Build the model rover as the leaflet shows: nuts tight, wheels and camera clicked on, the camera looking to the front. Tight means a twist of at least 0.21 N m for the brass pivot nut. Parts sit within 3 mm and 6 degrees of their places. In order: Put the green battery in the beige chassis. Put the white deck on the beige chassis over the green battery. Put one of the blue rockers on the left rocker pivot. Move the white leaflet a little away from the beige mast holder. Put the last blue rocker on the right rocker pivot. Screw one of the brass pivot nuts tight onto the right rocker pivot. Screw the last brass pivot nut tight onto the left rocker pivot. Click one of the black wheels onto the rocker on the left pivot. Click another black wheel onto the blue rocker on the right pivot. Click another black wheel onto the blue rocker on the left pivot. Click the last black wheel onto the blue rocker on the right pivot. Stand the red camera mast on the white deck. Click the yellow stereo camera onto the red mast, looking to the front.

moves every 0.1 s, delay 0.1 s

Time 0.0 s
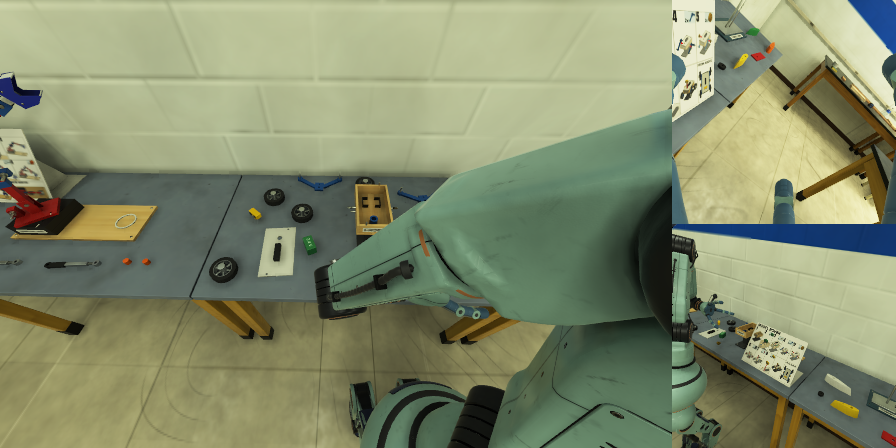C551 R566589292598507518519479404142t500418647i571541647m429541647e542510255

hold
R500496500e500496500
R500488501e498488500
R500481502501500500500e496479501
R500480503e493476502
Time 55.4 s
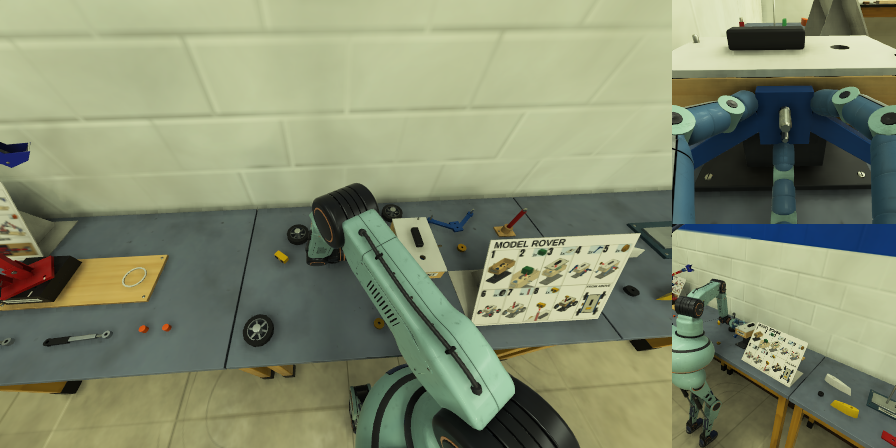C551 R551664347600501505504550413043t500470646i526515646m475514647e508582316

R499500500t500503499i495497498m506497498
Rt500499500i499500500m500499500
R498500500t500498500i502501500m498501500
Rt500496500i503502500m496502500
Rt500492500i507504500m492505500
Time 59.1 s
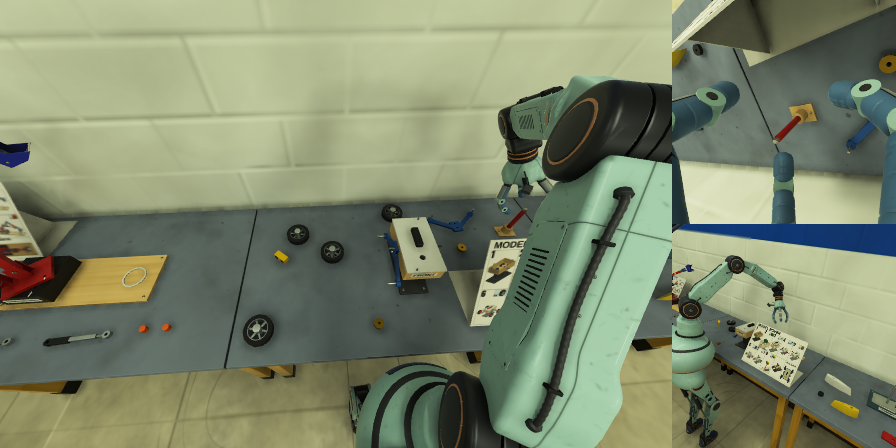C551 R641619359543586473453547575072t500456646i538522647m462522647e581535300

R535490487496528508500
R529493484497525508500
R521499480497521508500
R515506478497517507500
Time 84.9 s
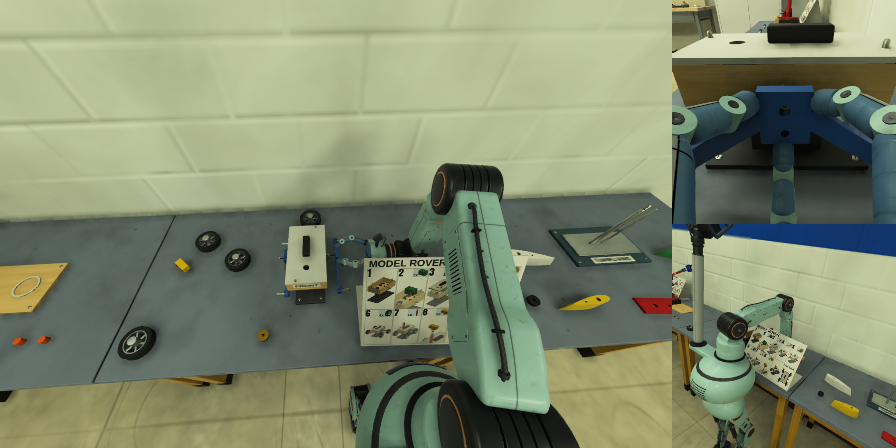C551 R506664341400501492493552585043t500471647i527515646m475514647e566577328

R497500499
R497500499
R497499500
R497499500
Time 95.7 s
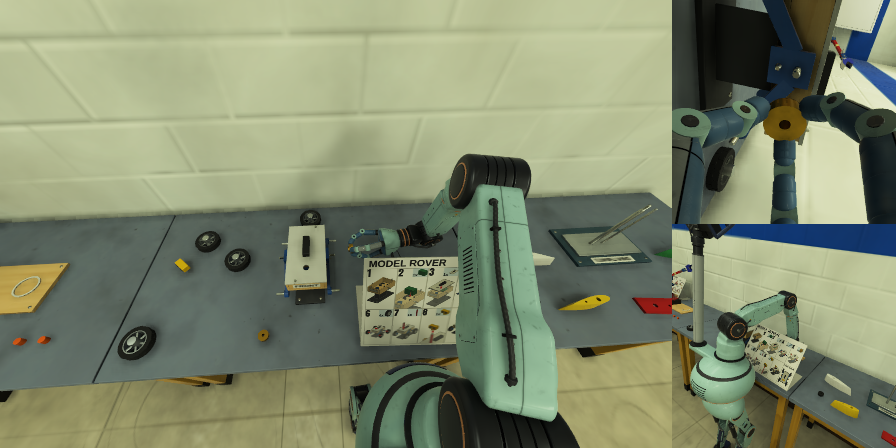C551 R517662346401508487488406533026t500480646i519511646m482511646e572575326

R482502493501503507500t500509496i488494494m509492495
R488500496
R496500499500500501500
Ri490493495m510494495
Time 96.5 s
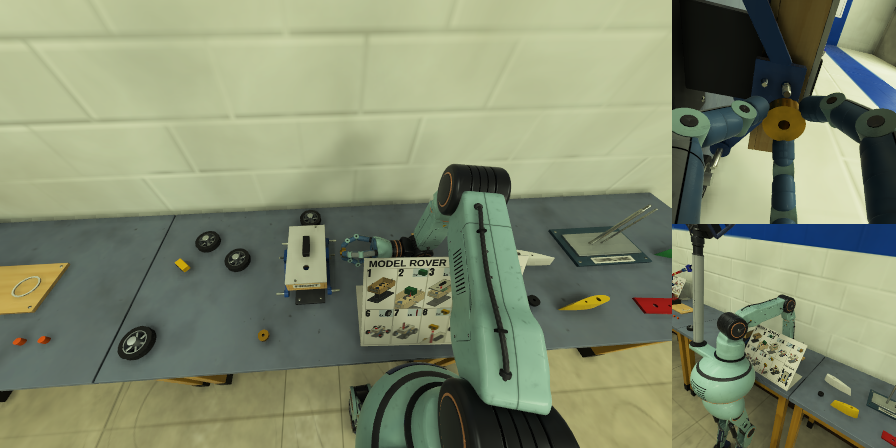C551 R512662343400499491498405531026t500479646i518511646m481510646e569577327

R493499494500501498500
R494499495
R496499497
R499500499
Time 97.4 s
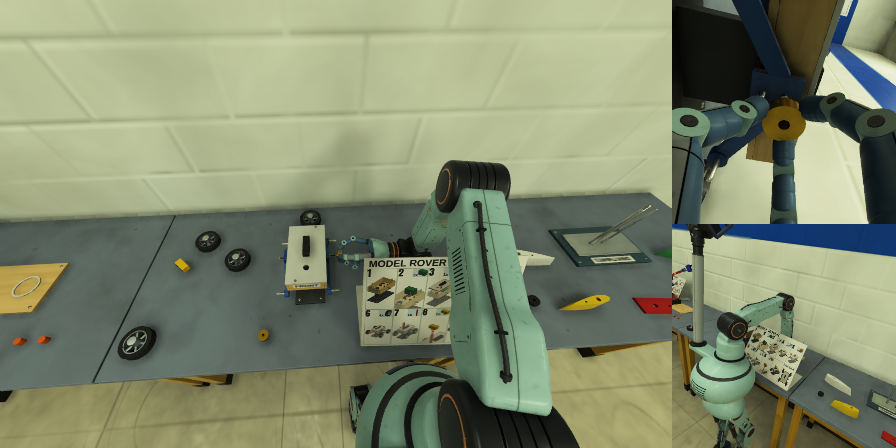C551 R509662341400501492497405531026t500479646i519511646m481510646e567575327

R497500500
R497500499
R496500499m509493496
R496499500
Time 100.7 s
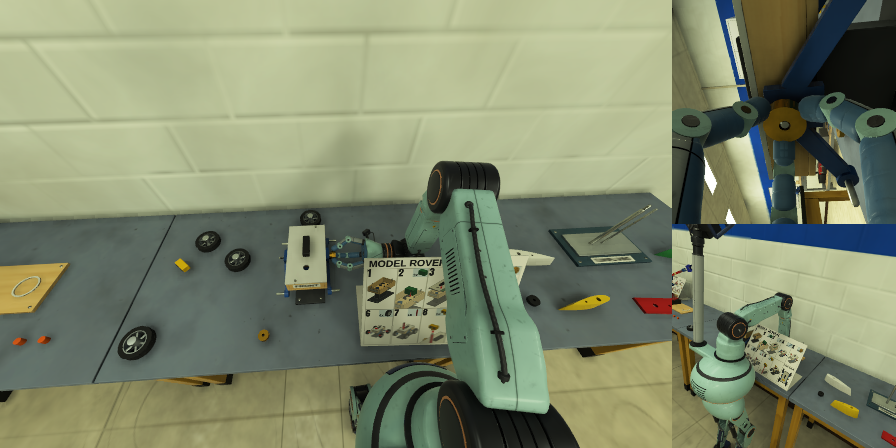C551 R503661341400499494503575434026t500480646i518510646m481511646e564576328

R500500500443500496500
R500500500443500496500i484492493m514488492
R500500500443500496500
R500500500443500496500
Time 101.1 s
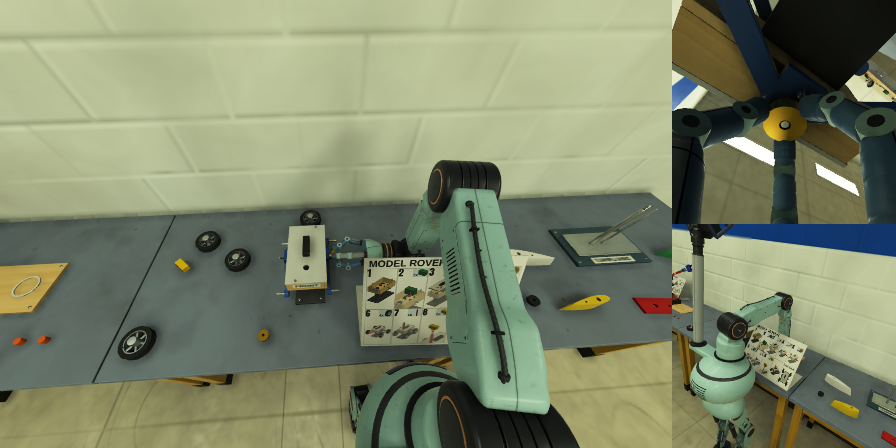C551 R503662341400501495505488401026t500480646i519510646m482511646e564575327

R501500500443500496500
R501500500442500496500
R500500500446500496500
R500500500467500497500
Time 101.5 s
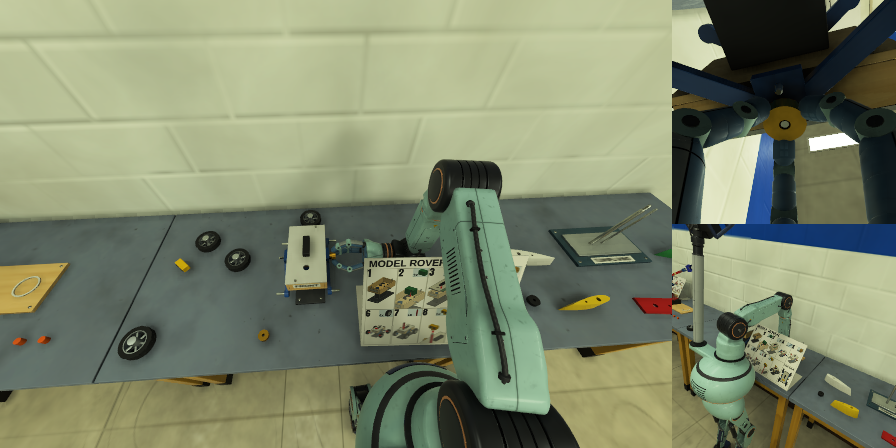C551 R504662341400502494503424435026t500480646i519510646m482511646e564575327

R501500500488500499500
Rt500511495i486494493m511489493
Rt500509496i489495495m509491495
Rt500507497i491496496m507493496
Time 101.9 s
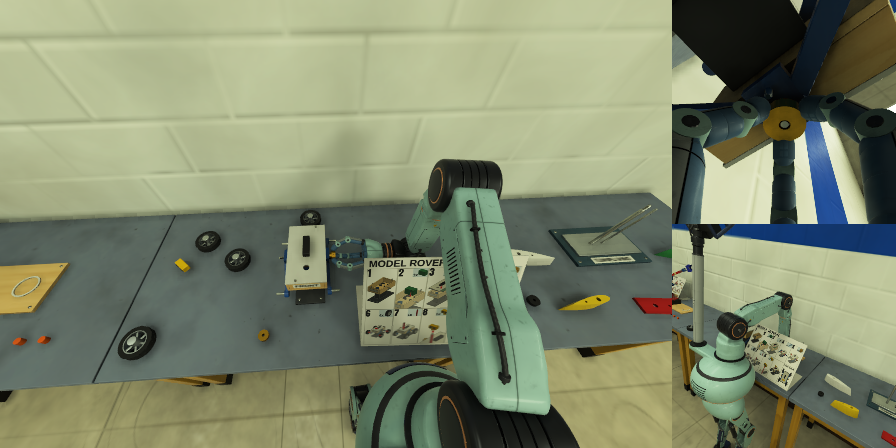C551 R504662341400502494501408461026t500480646i518511646m481510646e564574327

R501499501500500501500t500503499i497498499m503498499
R501499501504499502500t500499500i501500500m500501500
R501499501524499503500t500497500i503501500m498502500
R501500500546500504500t500496500i504502500m496503500
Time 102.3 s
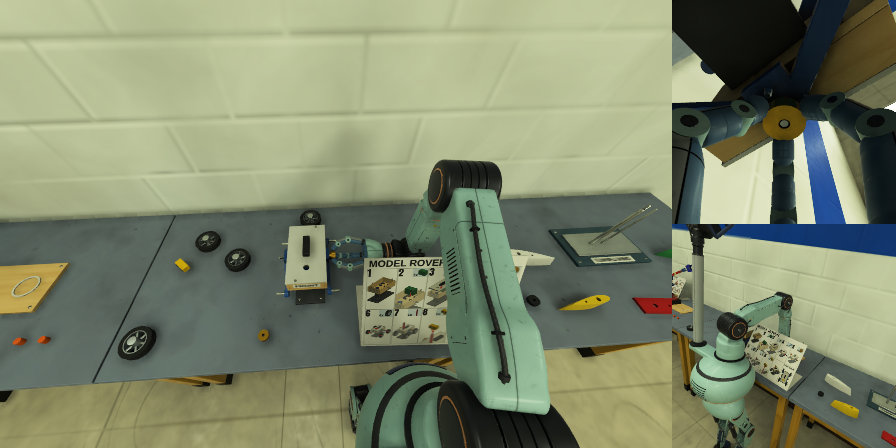C551 R504662341400501493502409459028t500478647i520511647m481511647e564575328

R500500500556500504500t500494500i505503500m494504500
R500500500558500504500t500495500m496502500
R500500500558500504500i502502500
R500500499558500504500
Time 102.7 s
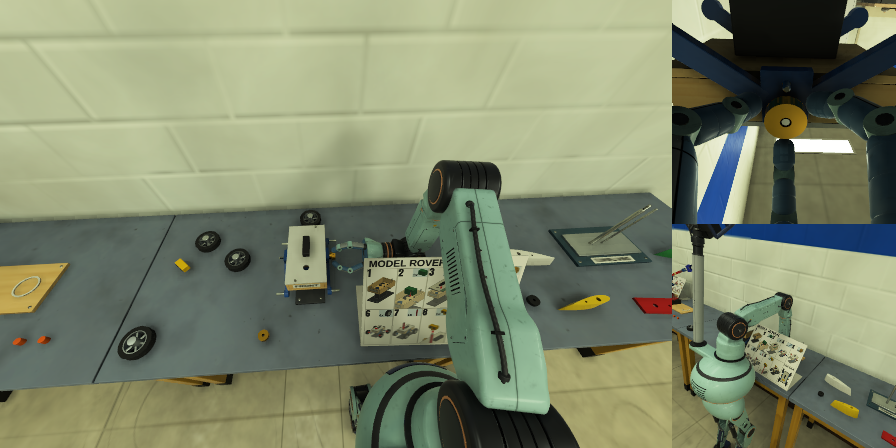C551 R504661341400500493507473404041t500472647i525514647m475514647e564575328

R500500499558500504500
R500500500558500504500
R500500500558500504500
R500500500558500505500
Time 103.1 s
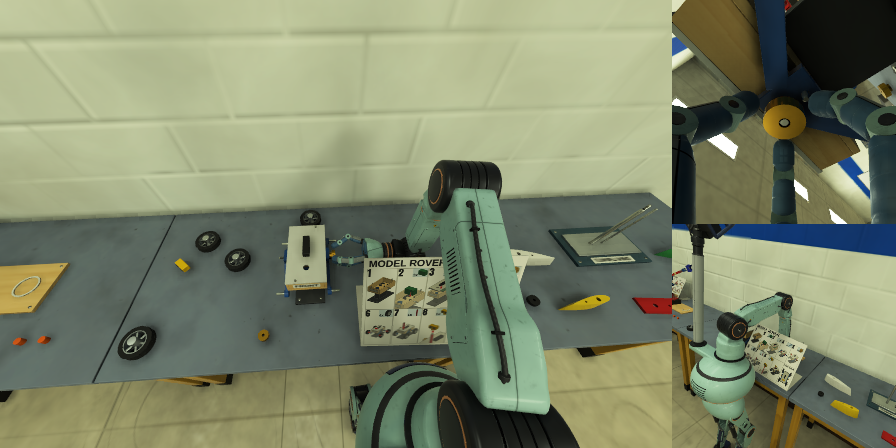C551 R504661341400501493507547412041t500471647i525515647m475514647e564575327

R500500500558500505500
R500500500558500504500
R500500500558500504500
R500500500557500504500
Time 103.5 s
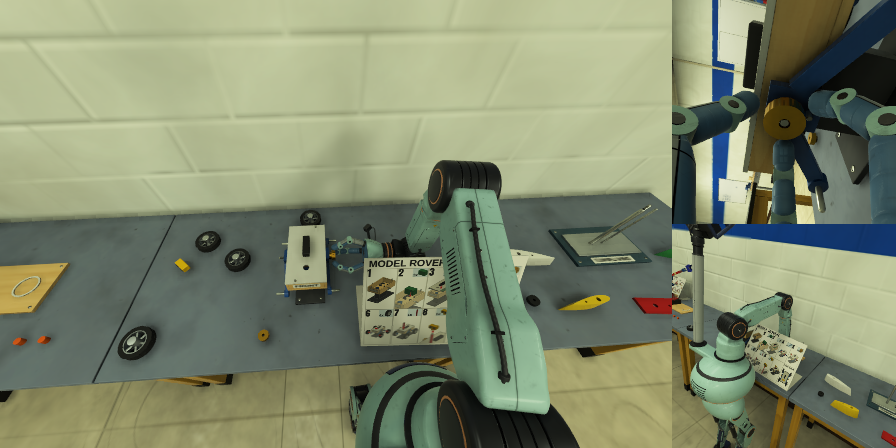C551 R504661341400501493502598480041t500471647i525515647m475514647e564575327

R500500500558500504500
R500500500559500504500
R500500500559500504500
R500500500558500504500
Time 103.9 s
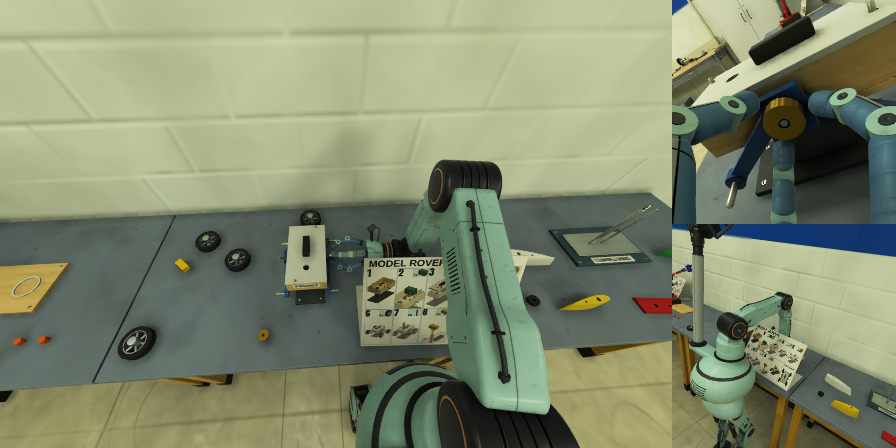C551 R504661341400501493496571570041t500471647i525515647m475514647e564575327

R500500501557500504500
R500500501558500504500
R500500500559499504500
R500500499557499504500
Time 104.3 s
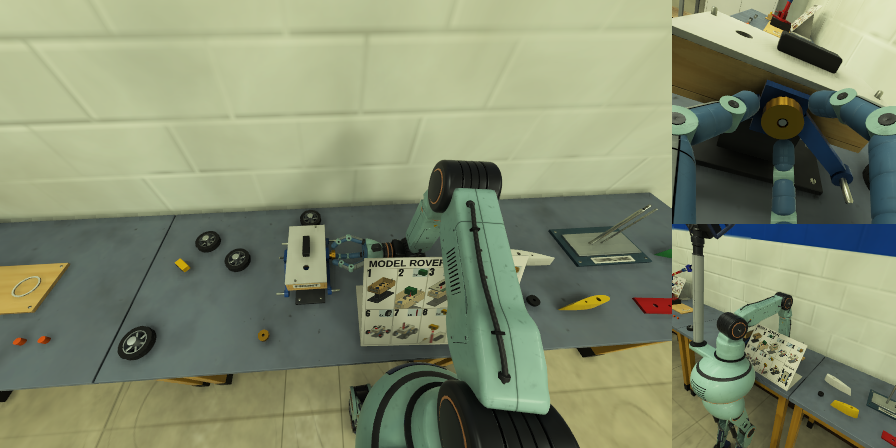C551 R504661341400501494494492599041t500471647i525515647m475514647e564575327

R500500500558500504500
R500500500558500504500
R500500500558500504500
R500500500554500504500
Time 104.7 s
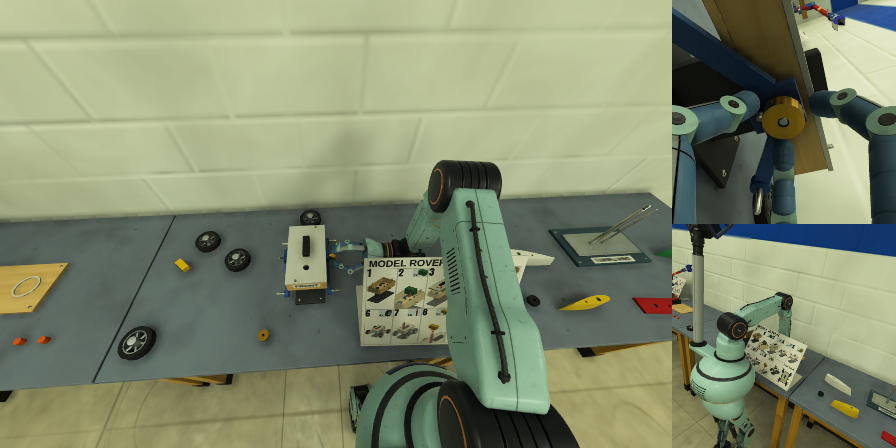C551 R504662341400501493496419558041t500471647i525515647m475514647e564575328

R500500500534500502500
hold
R500500500502500500500
hold
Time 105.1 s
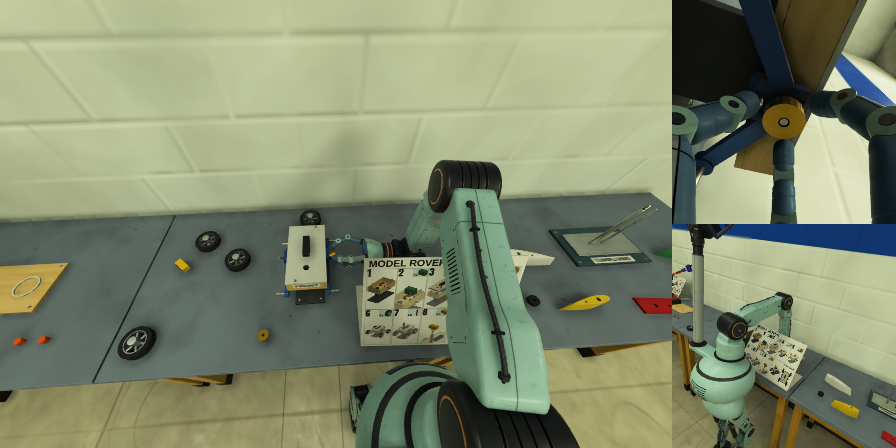C551 R504662341400501493498402521041t500471647i525515647m475514647e564575327

hold
Rt500505500i495497500m504498500
hold
Rt500505500m504498500
Rt500505500i495497500m504498500
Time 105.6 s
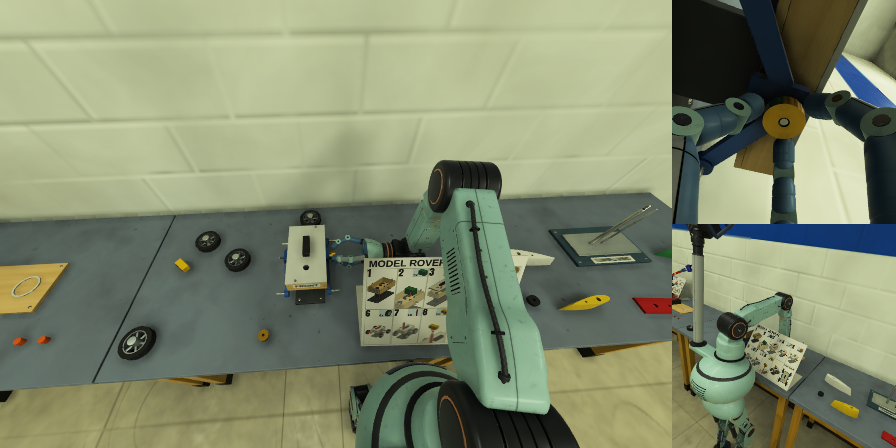C551 R504662341400501493498402520032t500476647i521512647m479512647e564575327

Rt500505500i495497500m504498500
Rt500501500i495497500m504498500
Ri500500499m502499500
Rt500506498i493496497m505497498
R499500500496500500500t500511496i488493494m510494495
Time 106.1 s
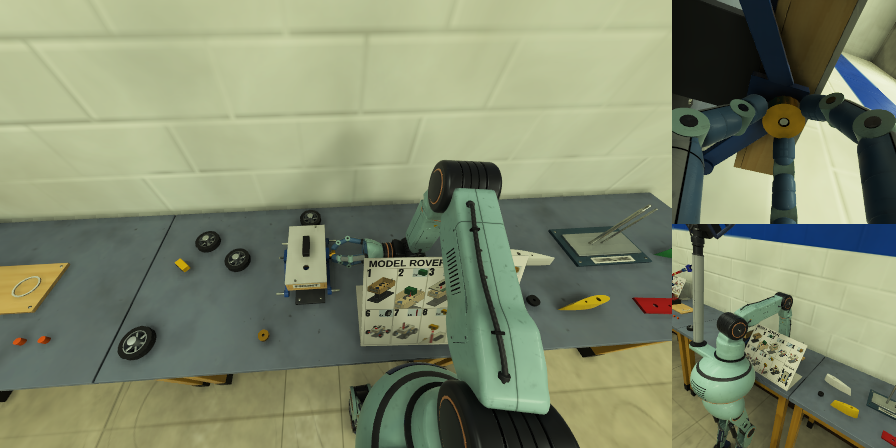C551 R504662341400501493498402521029t500477647i519511647m481511647e564575328

R499500500476500498500t500512495i486492493m512493494
R500500500454500497500t500509496i489493495m509495495
R500500500444500496500t500509496i488493494m509494495
R500500500442500496500t500510496i487493494m511493495
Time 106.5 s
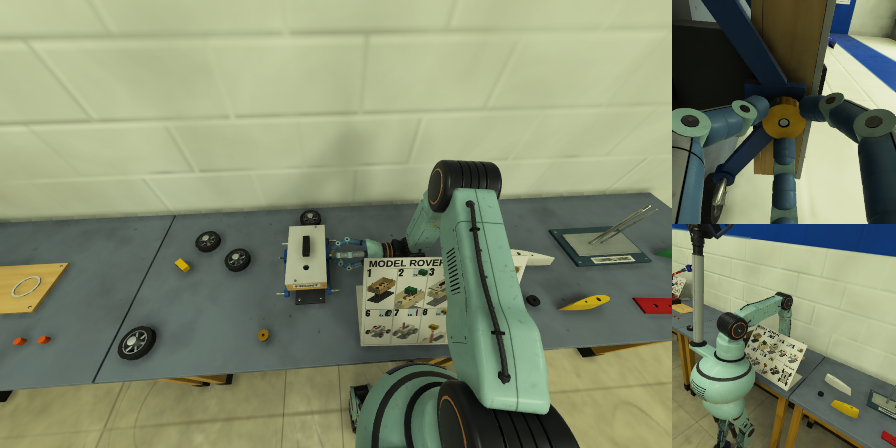C551 R504662341400501493496415553026t500479647i518510647m482511646e564575328

R500499500441500496500t500511495i485492493m512492494
R500500500441500496500t500512495
R500500500442500496500
R500500500442500496500m513492493
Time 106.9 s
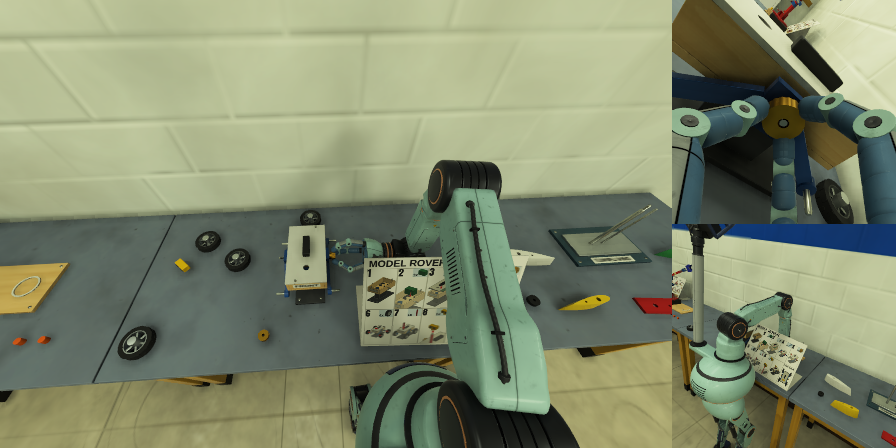C551 R504662341400501493493497600025t500479647i518510647m482510646e564575328

R500500500442500496500
R501500500442501496500
R501500500441501496500
R500499500442500496500
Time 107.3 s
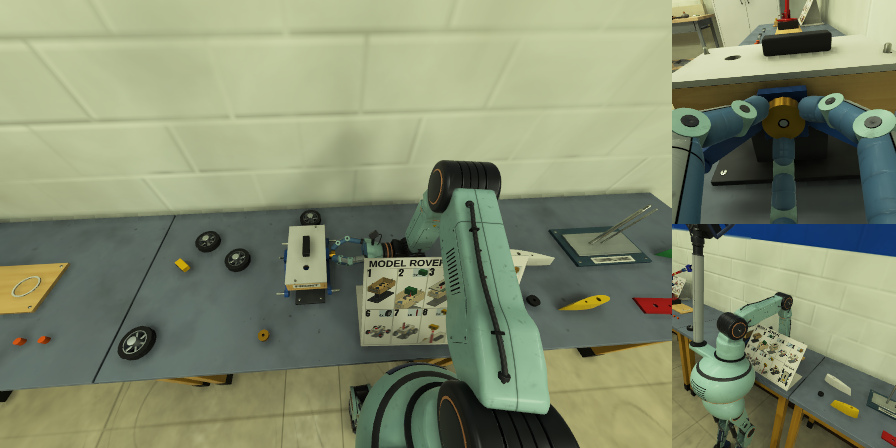C551 R504662341400501493495567574025t500479647i518511647m482510646e564575328

R500500500441500496500
R501500500441500496500
R501500500442500496500
R500500501441500496500
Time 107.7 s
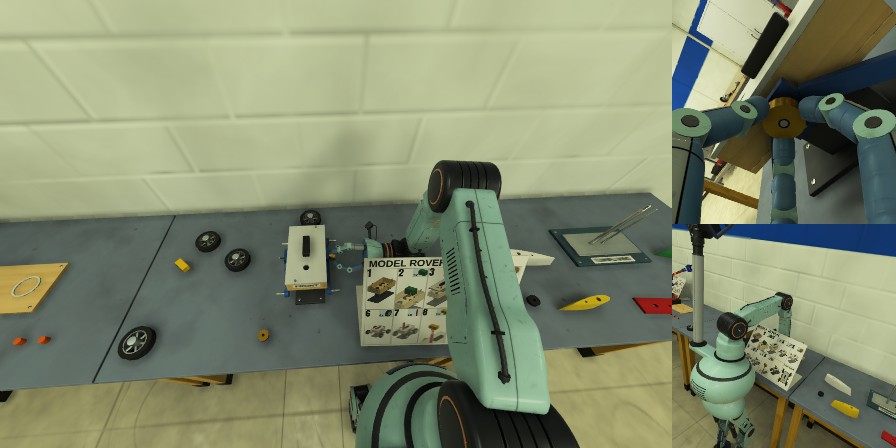C551 R504662341400500493501599486025t500479647i518511647m482511646e564575328

R501500500442500496500
R501500500442500496500
R500500500442500496500
R500500500442500496500t500510496i487494494m511492495
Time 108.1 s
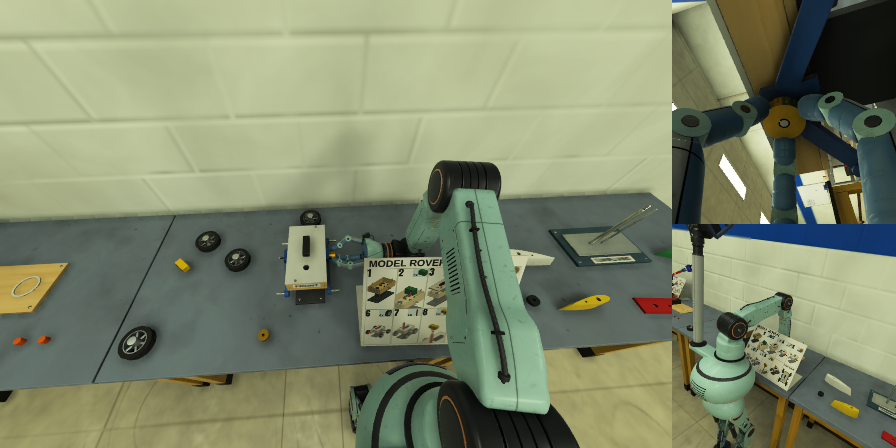C551 R504662341400500493505561421025t500479647i518510647m482511646e564575328

R500500500442500496500t500511495i486493493m512491493
R501500501442500496500i485492493m513491493
R501500501442500496500
R501500500442500496500
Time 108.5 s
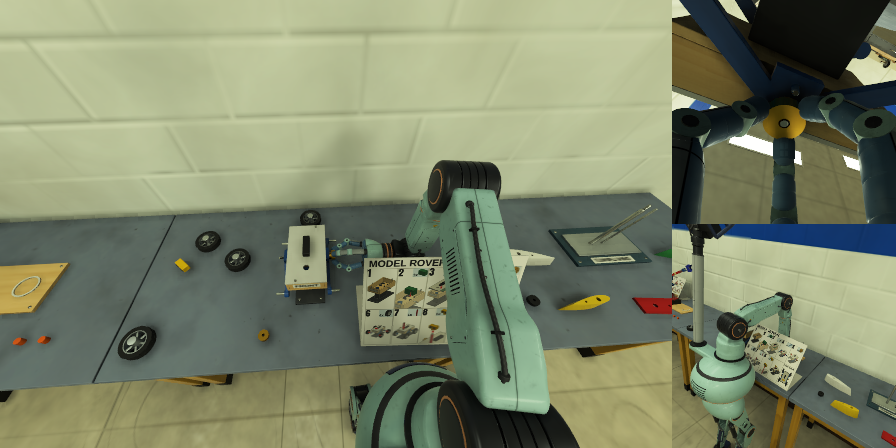C551 R504662341400500494506478403025t500479647i518511647m482511646e564575328

R501499500442500496500
R501500500445500496500
R501500500466500498500
R501500501488500500500
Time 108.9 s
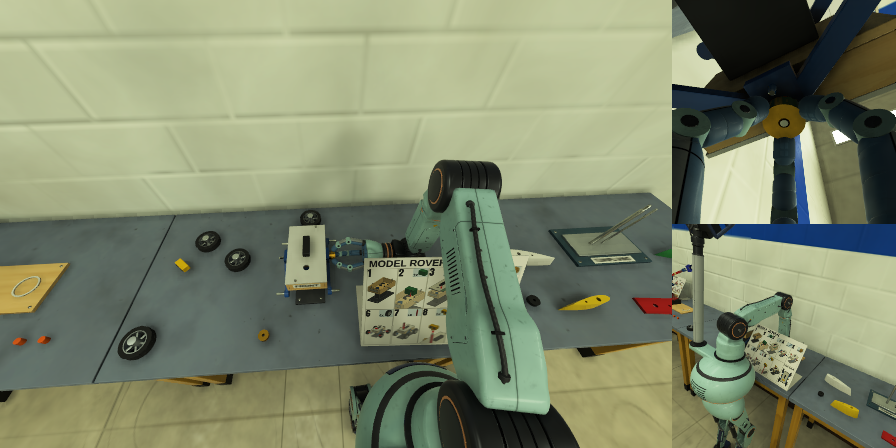C551 R504662341400501494502409458025t500479647i518510647m482511646e564575327

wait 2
Rt500509497i488494495m509493496
Rt500503499i496498499m503498499
Rt500499500i501500500m499501500
Rt500497500i503501500m497502500
Rt500495499i504502499m496502499
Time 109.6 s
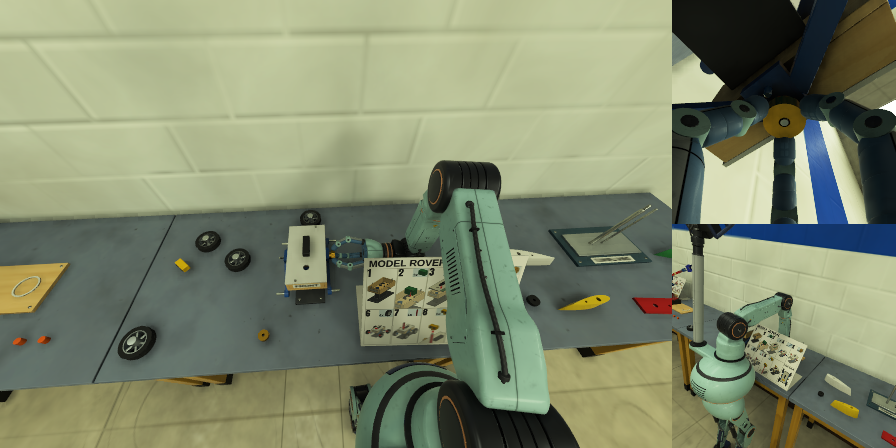C551 R504662341400500493502408462029t500478647i520511648m481512647e564575328

Rt500493500i506504499m494503500
Rt500495500i504503499
hold
R500500499504500500500
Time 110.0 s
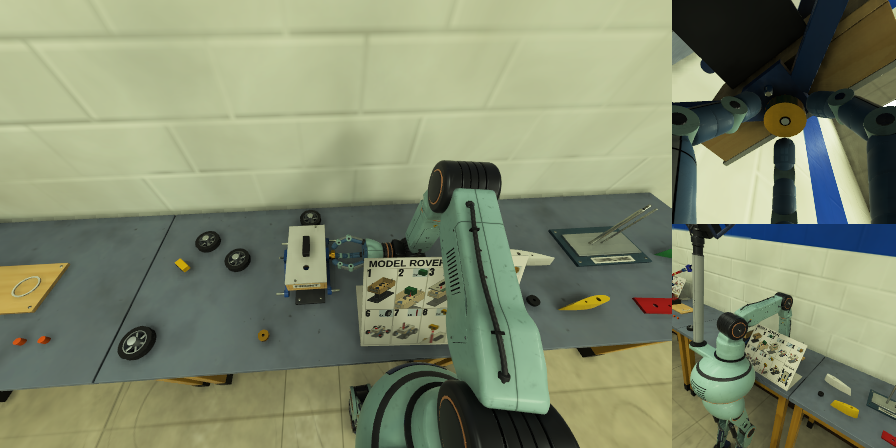C551 R504662341400500494502408462040t500472647i525514647m476514646e564575328

R500500499524500501500
R500500500546500503500
R500500500556500504500
R500500500558500504500
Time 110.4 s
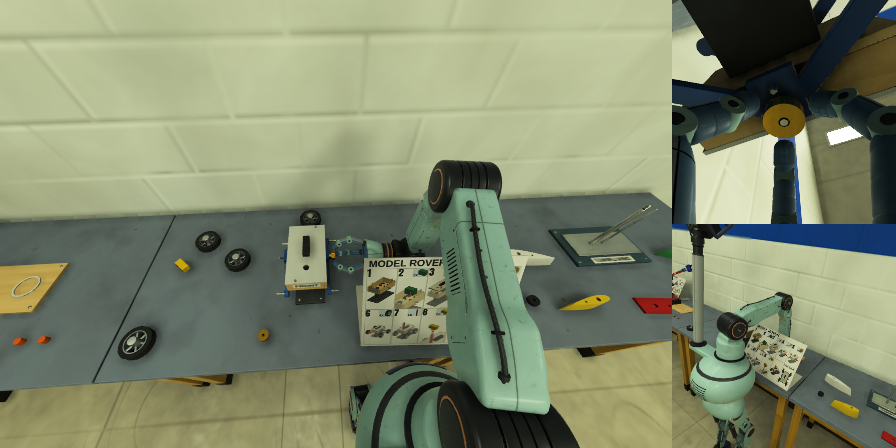C551 R504662341400501494504427432042t500471647i525515646m475515646e564575328

R500500500558500504500
R500500500559500504500
R500500500558500504500
R500500500558500504500
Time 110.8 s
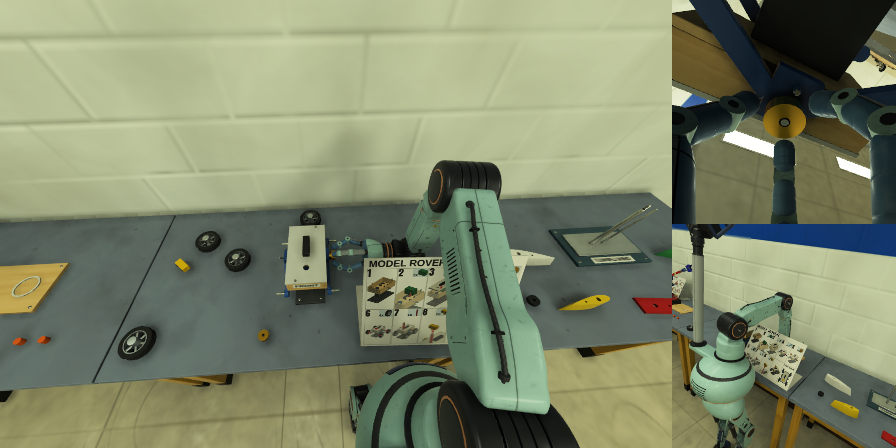C551 R504662341400500493507516401042t500471647i525515646m475515646e564575328

R500500500558500504500
R500500500559500504500
R500500500558500504500
R500500500558500504500
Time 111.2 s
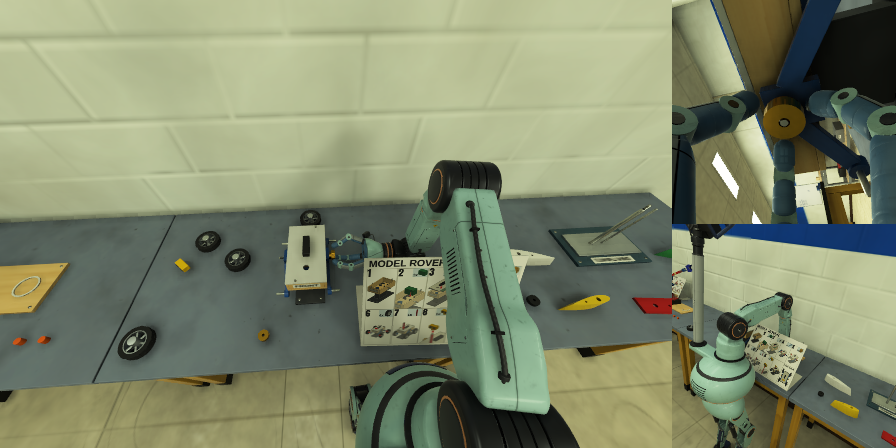C551 R504662341400501493505580440042t500471647i525515646m475515646e564575328

R500500500557500504500
R500500500558500504500
R500500500559500504500
R500500500558500504500
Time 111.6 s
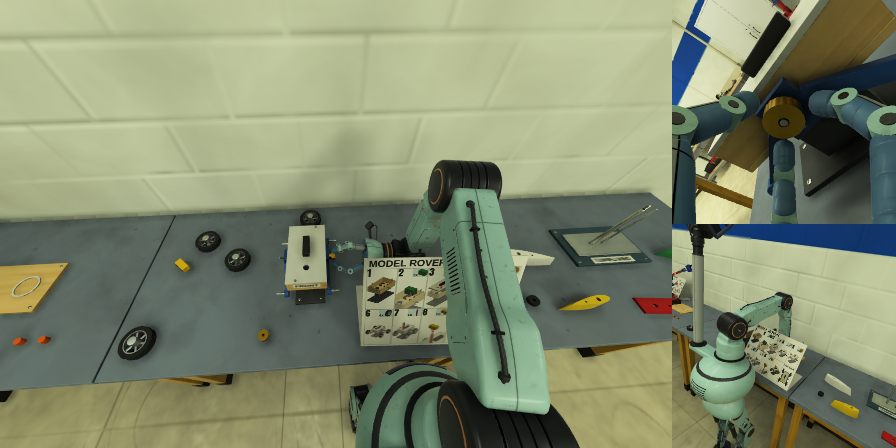C551 R504662341400501493499595533042t500471647i525515646m475515646e564575327

R500500500558500504500
R500500500558499504500
R500500500558499504500
R500500500558500504500
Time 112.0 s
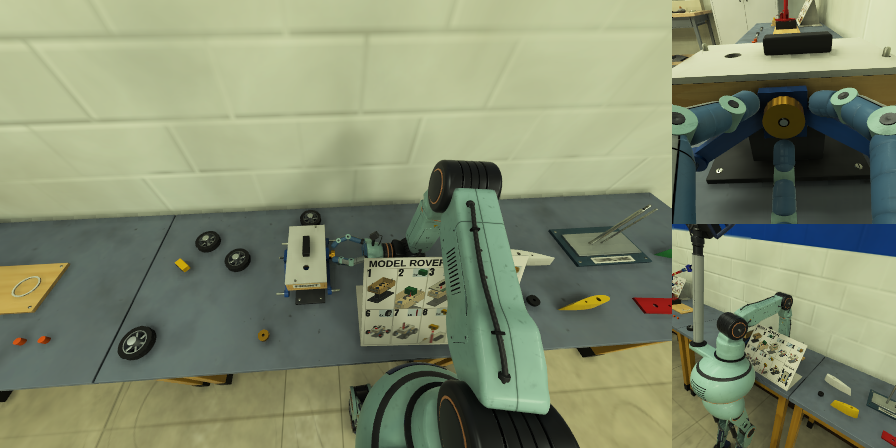C551 R504662341400501493494536593042t500471647i525515646m475515646e564575327

R500500500558500504500
R500500500558500504500
R500500500558500504500
R500500500559500504500
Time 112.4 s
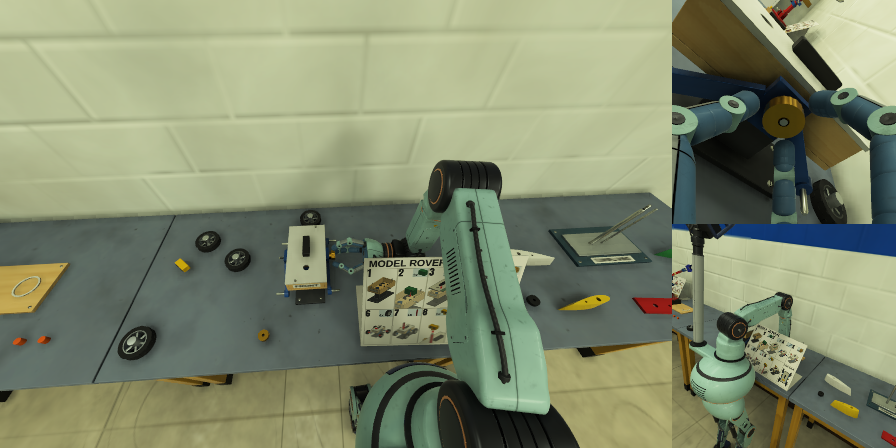C551 R504662341400501494494451587042t500471647i525515646m475515646e564575327

R500500500558500504500
R500500500554500504500
R500500500534500502500
hold
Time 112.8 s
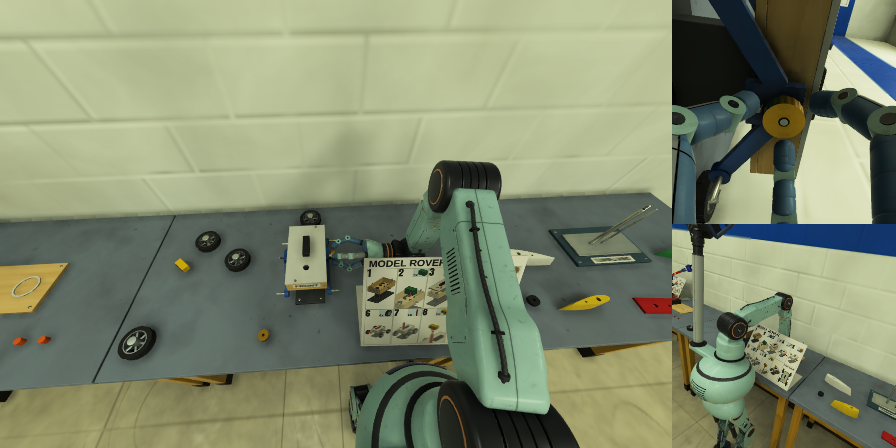C551 R504662341400500494498403525042t500471647i525515646m475515646e564575328

R500499500502500500500
hold
hold
Rt500505500i496498500m504498500
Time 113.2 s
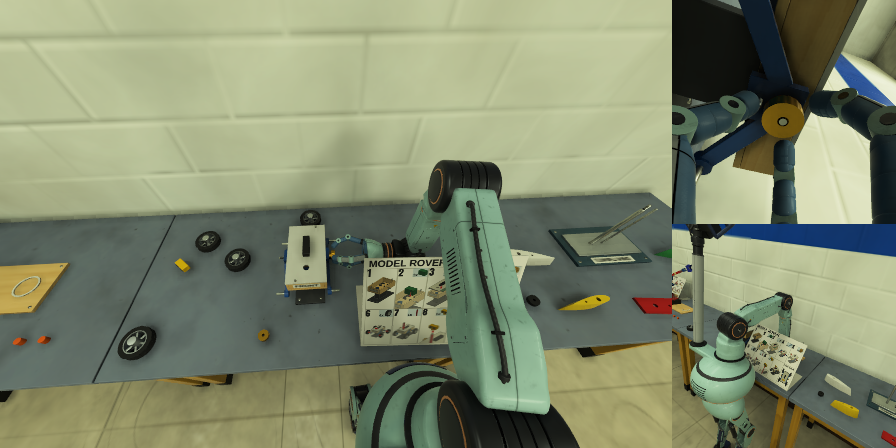C551 R504661341400500494498402520042t500471647i525515646m475515646e564575327

hold
Rt500505500i496498500m504497500
Rt500505500i496498500m504497500
Rt500505500i496498500m504497500
